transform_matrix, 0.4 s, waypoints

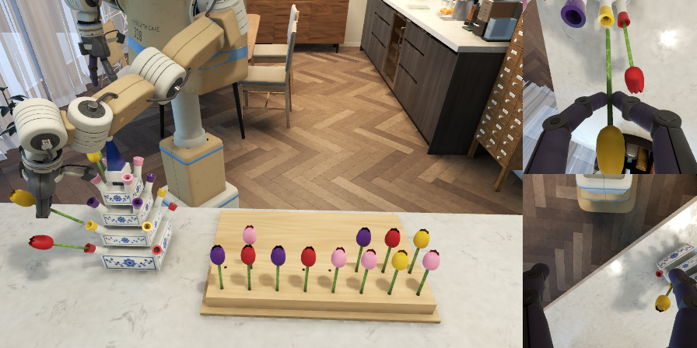R 282 37 340, 0 0 -100, 0 100 0, 126, tips 0 -74 146, 0 74 147. L 579 316 246, 10 -44 -89, 53 78 -32, 1, tips 0 9 146, 0 -9 147. Base. Camera 678 1019 714, -59 -57 -57, -69 73 0
right matrix: -1.000 -0.001 -0.002 0.282 -0.001 1.000 -0.002 0.037 0.002 -0.002 -1.000 0.340; gripper: 0.126; thumb: 0.000 -0.074 0.146; index: 0.000 0.074 0.147
left matrix: -0.841 0.531 0.103 0.579 0.442 0.784 -0.436 0.316 -0.312 -0.322 -0.894 0.246; gripper: 0.001; thumb: 0.000 0.009 0.146; index: 0.000 -0.009 0.147
base: 0.000 0.000 0.000

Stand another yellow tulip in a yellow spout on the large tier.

right matrix: -1.000 -0.001 -0.002 0.282 -0.001 1.000 -0.001 0.038 0.002 -0.001 -1.000 0.340
left matrix: -0.841 0.525 0.130 0.569 0.418 0.785 -0.457 0.316 -0.342 -0.330 -0.880 0.238; gripper: 0.000; thumb: 0.000 0.005 0.144; index: 0.000 -0.002 0.144
base: 0.001 0.000 0.000
